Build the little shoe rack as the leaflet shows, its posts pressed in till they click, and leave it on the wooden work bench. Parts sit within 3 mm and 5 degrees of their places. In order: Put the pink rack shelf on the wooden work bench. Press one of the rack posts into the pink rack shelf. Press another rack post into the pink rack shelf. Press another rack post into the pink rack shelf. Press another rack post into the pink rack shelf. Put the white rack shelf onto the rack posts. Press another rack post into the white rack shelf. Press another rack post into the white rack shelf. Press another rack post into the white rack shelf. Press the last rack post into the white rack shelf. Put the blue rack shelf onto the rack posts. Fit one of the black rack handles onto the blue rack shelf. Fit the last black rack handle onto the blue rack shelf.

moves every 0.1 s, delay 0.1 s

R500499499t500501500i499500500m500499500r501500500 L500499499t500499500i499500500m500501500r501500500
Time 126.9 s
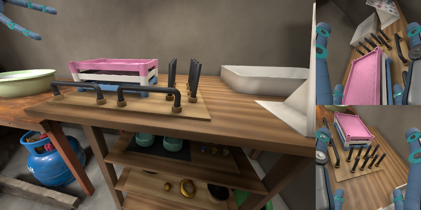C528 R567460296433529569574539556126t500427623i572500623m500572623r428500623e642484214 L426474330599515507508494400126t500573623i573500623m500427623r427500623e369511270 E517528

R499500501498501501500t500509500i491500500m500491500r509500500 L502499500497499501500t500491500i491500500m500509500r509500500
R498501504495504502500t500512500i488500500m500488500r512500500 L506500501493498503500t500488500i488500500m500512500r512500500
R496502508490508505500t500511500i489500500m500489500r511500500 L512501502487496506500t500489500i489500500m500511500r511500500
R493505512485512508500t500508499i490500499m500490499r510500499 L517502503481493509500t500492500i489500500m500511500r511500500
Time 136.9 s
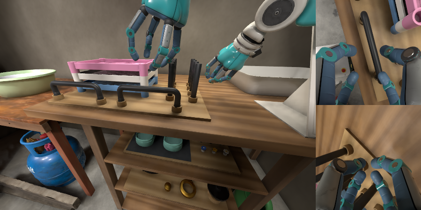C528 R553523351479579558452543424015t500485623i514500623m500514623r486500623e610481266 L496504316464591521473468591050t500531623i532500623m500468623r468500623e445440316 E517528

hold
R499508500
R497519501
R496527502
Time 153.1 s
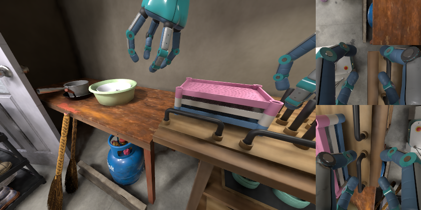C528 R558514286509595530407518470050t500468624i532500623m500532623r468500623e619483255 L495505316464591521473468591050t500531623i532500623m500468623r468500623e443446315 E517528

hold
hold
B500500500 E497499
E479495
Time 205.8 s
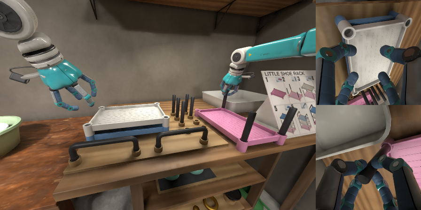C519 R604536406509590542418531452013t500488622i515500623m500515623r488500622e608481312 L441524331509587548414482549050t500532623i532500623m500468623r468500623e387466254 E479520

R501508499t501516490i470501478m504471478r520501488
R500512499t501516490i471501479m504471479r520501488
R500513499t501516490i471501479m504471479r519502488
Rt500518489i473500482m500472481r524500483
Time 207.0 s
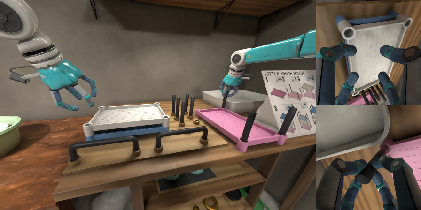C519 R604536406509590542418530451013t500488622i515500623m500514623r489500621e608481312 L441524331509587548414482549050t500532623i532500623m500468623r468500623e386466254 E479520

hold
R499495499
hold
hold
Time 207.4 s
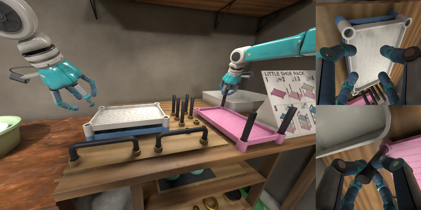C519 R603534405509590542418531451013t500488622i515500623m500514623r489500621e608480312 L441524331509587548414482549050t500532623i532500623m500468623r468500623e387466254 E479520

R503501499t500513493i478500488m500478487r518500489
R505505500t500505498i492500497m500492497r507500497
R504505500t500499500i501500500m500501500r499500500
R501502499t500498500i502500500m500502500r498500500
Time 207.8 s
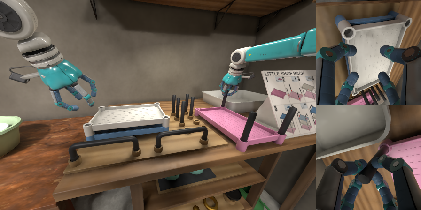C519 R604536406509590542418531452014t500487623i516500623m500515623r488500622e608481312 L441524331509587548414482549050t500532623i532500623m500468623r468500623e386466254 E479520

Rt500497499i503500499m500503499r497500499
R500497499t500496499i504500499m500504499r497500499
R500490499t500487500i511500500m500511500r487500501
R498481498i508500501
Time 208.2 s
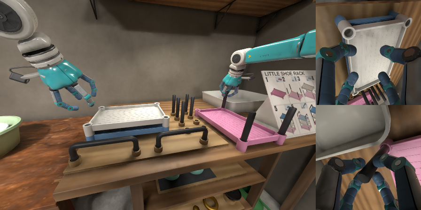C519 R604536406509590542418531452022t500483622i520500623m500518623r485500621e608481312 L441524331509587548414482549050t500532623i532500623m500468623r468500623e386466254 E479520

R494474496
R489472494i502500500r495500501
R482476492501500500500
R475482489503500500500i501500500e509488495
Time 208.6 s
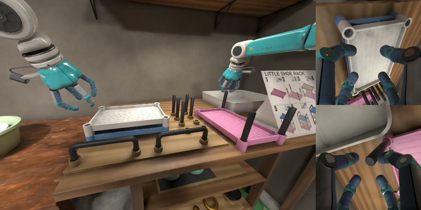C519 R600526404509590542418531452042t500472623i527500623m500527623r474500623e610476311 L441524331509587548414482549050t500532623i532500623m500468623r468500623e387466254 E479520

R467492485505500499500r499500500
R461497483507500498500
R457501482508499498500
R454503480507499499500
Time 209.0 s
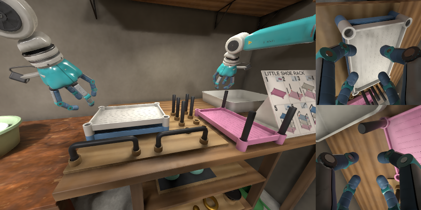C519 R585522398510586550419536454042t500472623i527500623m500528623r473500623e614473309 L441524331509587548414482549050t500532623i532500623m500468623r468500623e386466254 E479520

R454503480507499499500
R454503480507499499500
R454503480507500499500
R455503481507500499500
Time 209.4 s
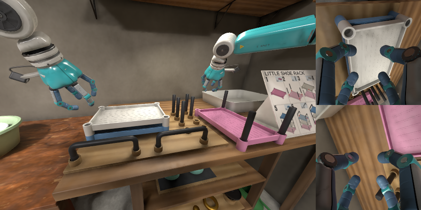C519 R565524390511580558420542457042t500472623i527500623m500528623r472500623e611476311 L441524331509587548414482549050t500532623i532500623m500468623r468500623e387466254 E479520

R460502483506499499500
R467501486504499499500
R475501489
R483500492501500500500e490501505
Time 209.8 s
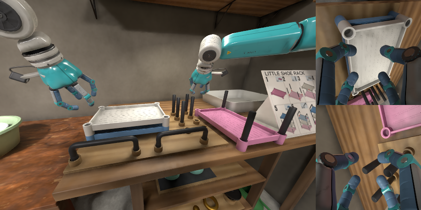C519 R549526383511576564421546459042t500472623i527500623m500528623r472500623e604479314 L441524331509587548414482549050t500532623i532500623m500468623r468500623e387466254 E479520

R492499495
hold
hold
hold
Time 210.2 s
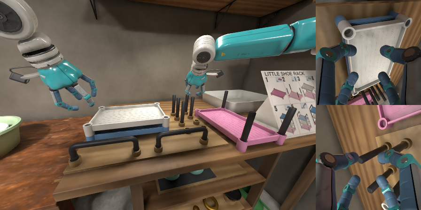C519 R546526382511575565421546460042t500472623i527500623m500528623r472500623e603479315 L441524331509587548414482549050t500532623i532500623m500468623r468500623e386466254 E479520

R500507500t500503501i495500500m500496500r504500500
R500516500t500504501m500495500r505500500
R500523500i494500500m500495500
R500523500t500505500i494500500m500495500r505500500
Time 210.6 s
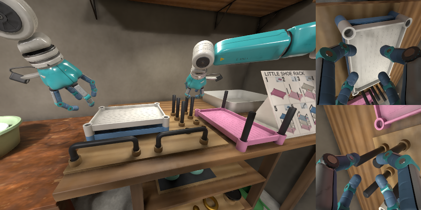C519 R546533382511576565421546460035t500475624i523500623m500524623r476500623e602482315 L441524331509587548414482549050t500532623i532500623m500468623r468500623e387466254 E479520

R500519499t500506500i494500500m500495500r505500500
R501513499t500506500i494500500m500495500r505500500
R500507499t500506500i494500500m500494500r505500500
Rt500506500i494500500m500494500r505500500
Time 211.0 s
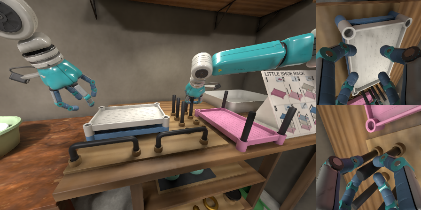C519 R546540382511576564421546460023t500482624i517500624m500519623r481500623e602486315 L441524331509587548414482549050t500532623i532500623m500468623r468500623e387466254 E479520

Rt500506500i494500500m500494500r505500500
Ri499500499m500499499r501500499
Rt500504497i492500496m500493496r507500496
R501498499t500508495i487500492m500487493r513500493
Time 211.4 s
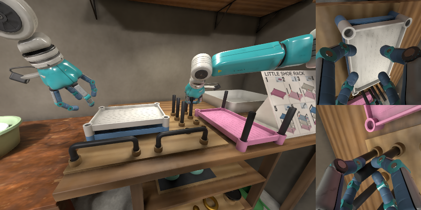C519 R545540382511576564421546460018t500485624i515500624m500517624r482500623e602486315 L441524331509587548414482549050t500532623i532500623m500468623r468500623e387466254 E479520

R501493500t500510493i483500490m500483491r517500491
R500488500t500510495i483500491m500484492r516500493
R500481500498500500500r515500493
R500476500495500501500
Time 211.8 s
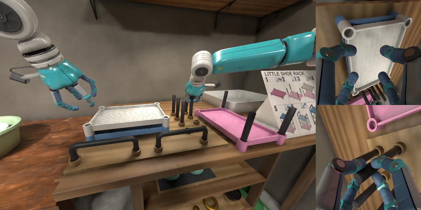C519 R545536382511577563421546459016t500486623i515500623m500516623r484500623e602484315 L441524331509587548414482549050t500532623i532500623m500468623r468500623e387466254 E479520

R501473500490500502500
R501474500487500502500e495481504
R500483500491500502500i486500493
R500494499
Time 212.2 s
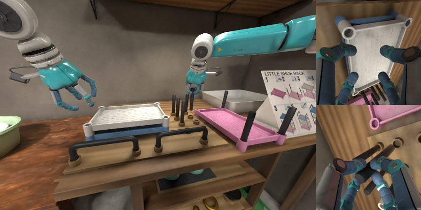C519 R546526382509585552420537453015t500486623i513500623m500515623r484500623e601477316 L441524331509587548414482549050t500532623i532500623m500468623r468500623e387466254 E479520

hold
hold
R504498502499496500500t500511494i483500490m500483491r517500491
R509499506499491500500t500517490i475500483m500475484r525500484
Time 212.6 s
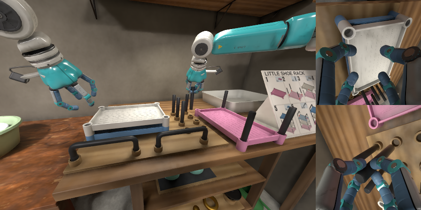C519 R546526383508586551421536451015t500486623i513500623m500515623r484500623e601477316 L441524331509587548414482549050t500532623i532500623m500468623r468500623e387466254 E479520

R515499511498486500500t500518488i473500481m500474482r527500482
R518499513498482500500t500518489m500474482
R520499515498480500500t500517489
R521499516498479501500
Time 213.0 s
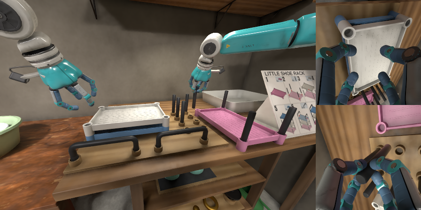C519 R553526388496587549435535432013t500487622i512500623m500514622r485500622e607476313 L441524331509587548414482549050t500532623i532500623m500468623r468500623e387466254 E479520

R520499515498481501500
R516499512498484500500
R514499510499490500500
R512499509499495500500
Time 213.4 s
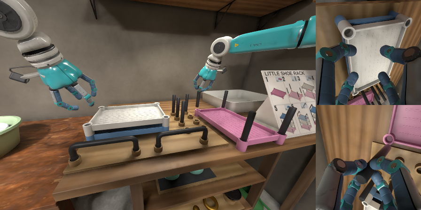C519 R560527394484588545452533419013t500487622i512500623m500514622r485500622e609477312 L441524331509587548414482549050t500532623i532500623m500468623r468500623e387466254 E479520

R508499505
hold
hold
R500504499
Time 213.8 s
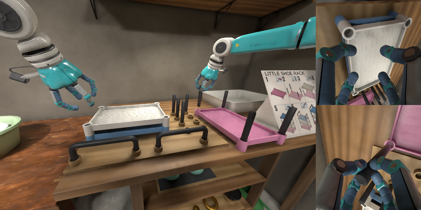C519 R562527396484588544454533418013t500487622i512500623m500514622r485500622e609477312 L441524331509587548414482549050t500532623i532500623m500468623r468500623e387466254 E479520

R500510499
R500511499
R499509499
R500507499
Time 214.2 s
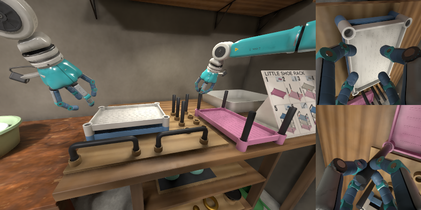C519 R562531396484588544453533418013t500487622i512500623m500514622r485500622e608479312 L441524331509587548414482549050t500532623i532500623m500468623r468500623e387466254 E479520

R500506499
R501503499
Ri473501481m500473482r526501484
hold
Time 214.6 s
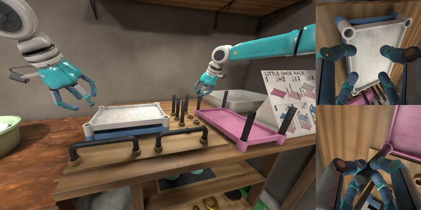C519 R562533396484588544453532418013t500487622i512500623m500514622r485500622e608480312 L441524331509587548414482549050t500532623i532500623m500468623r468500623e387466254 E479520

hold
R500503500
R500508500
R500509499
R500508499t500517490i474501481r526501484
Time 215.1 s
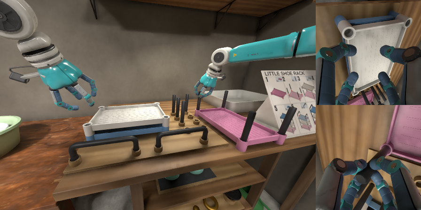C519 R562536396484588544453533418013t500487622i512500623m500514622r485500622e608481312 L441524331509587548414482549050t500532623i532500623m500468623r468500623e387466254 E479520

R501510499i474501481r526501483
R501512499i474501481r526501483
R501513499499500499500i474501481m499474482r526501483
hold
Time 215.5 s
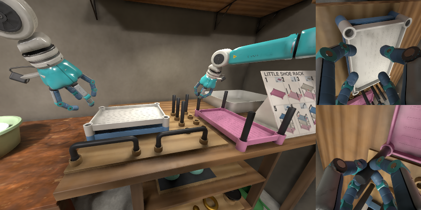C519 R562536397484588545453534418013t500487622i512500622m500514622r485500622e608482313 L441524331509587549414482549050t500532623i532500623m500468623r468500623e387466254 E479520

hold
R501507499
R501502499
R500499499
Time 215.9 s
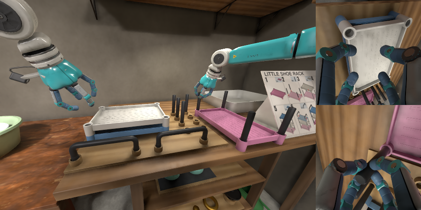C519 R562536396484588545453533418013t500487622i512500622m500514622r485500622e608481312 L441524331509587548414482549050t500532623i532500623m500468623r468500623e387466254 E479520

R500495499
R503492499
R505490500
hold
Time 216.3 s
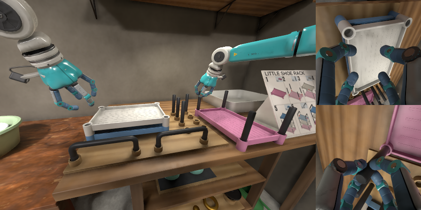C519 R563534396484588544454533418013t500487622i512500622m500514622r485500622e609480312 L441524331509587548414482549050t500532623i532500623m500468623r468500623e387466254 E479520

R501496500
hold
hold
R501494499
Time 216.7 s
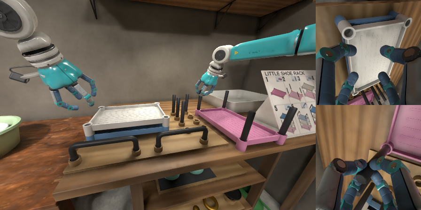C519 R563533396484588544454533418013t500487622i512500622m500514622r485500622e609480312 L441524331509587548414482549050t500532623i532500623m500468623r468500623e387466254 E479520

R501490499
R500487499
R500487499
R500491499
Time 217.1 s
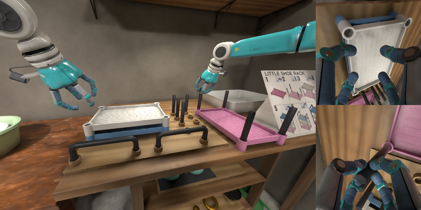C519 R563529396485588544454533418013t500487622i512500622m500514622r485500622e609478312 L441524331509587548414482549050t500532623i532500623m500468623r468500623e387466254 E479520

hold
hold
hold
R500500500499500499500
R499502500498500498500
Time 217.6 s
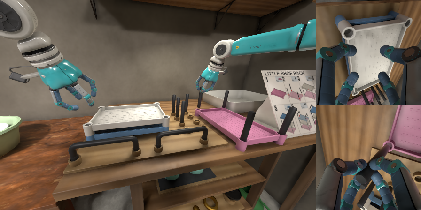C519 R563529396485589544454533418013t500487622i512500622m500514622r485500622e608478312 L441524331509587548414482549050t500532623i532500623m500468623r468500623e386466254 E479520

R499505500
R500507500
R501508499
R500506499
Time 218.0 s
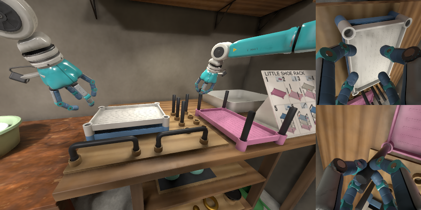C519 R563532397486589542454532417013t500487622i512500622m500514622r485500622e607479313 L441524331509587548414482549050t500532623i532500623m500468623r468500623e386466254 E479520

R500503499
hold
hold
hold
R500503499
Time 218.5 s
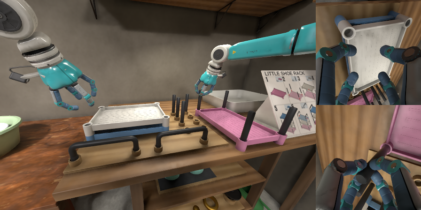C519 R563533396486589542454532417013t500487622i512500622m500514622r485500622e607480313 L441524331509587548414482549050t500532623i532500623m500468623r468500623e387466254 E479520

R500508499
R500510499
R501509499
R501510499
